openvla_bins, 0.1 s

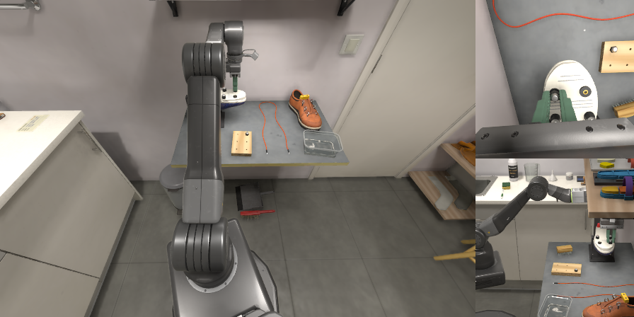R -12 -344 880, 0 66 75, 1 75 -66, 15. Camera 608, 0 -66 -75

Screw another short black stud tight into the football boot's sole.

128 128 128 128 154 158 0
